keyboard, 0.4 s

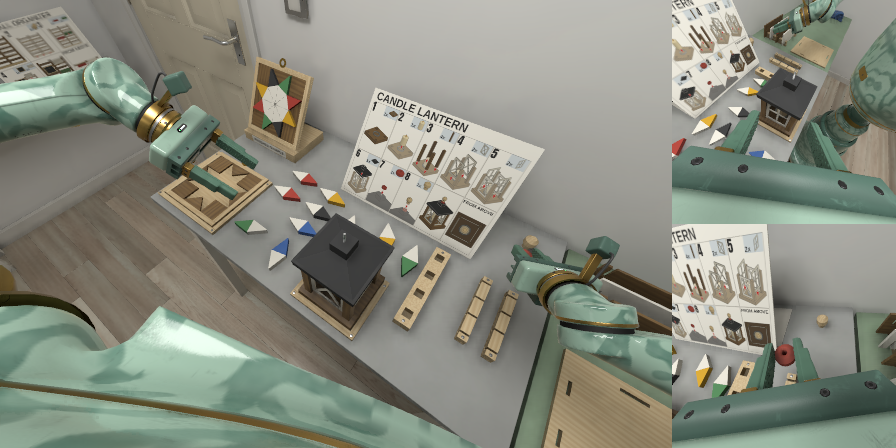R 376 475 272, 21 54 82, 97 -1 -25, 25. L -165 337 345, 78 58 -23, -29 1 -96, 66. Base. Head 21 54. Camera 1447, 0 81 59, 100 0 0

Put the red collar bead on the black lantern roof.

R> a92 r28 s16 q14 x24
